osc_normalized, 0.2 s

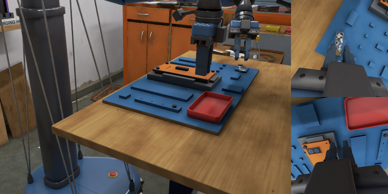R 559 -66 76, 0 1 -100, 1 -100 -1, 18. L 600 223 54, 20 -55 -81, -94 -34 0, 21. Base. Camera 771 -738 296, -45 79 -40, 86 50 2

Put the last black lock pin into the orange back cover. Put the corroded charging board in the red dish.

[-0.016, -0.297, 0.001, -0.002, -0.006, -0.006, 0.61, 0.000, 0.000, 0.000, 0.000, 0.000, 0.000, 0.56, 0.000, 0.000, 0.000]
